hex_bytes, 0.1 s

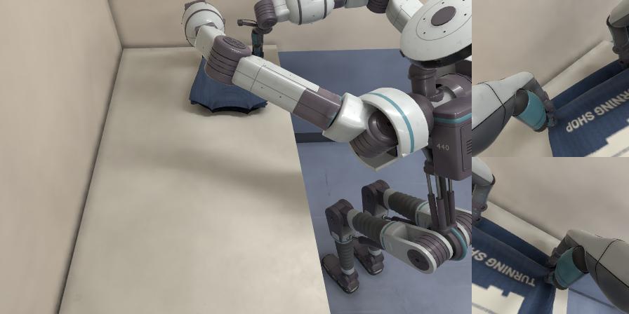R 99 960 1334, -1 99 -14, 4 14 99, 2, tips 18 41 153, 30 62 155, 6 64 155. L -121 960 1344, -1 99 -14, -4 -14 -99, 1, tips 20 -40 154, 29 -61 154, 5 -62 154. Base. Camera 1049, 0 79 61, 100 0 0

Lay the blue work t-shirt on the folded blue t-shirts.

80080F7F7800800800FFF8008008008008008008008008008057ED807800800800FFF800800800800800800800800800800800800
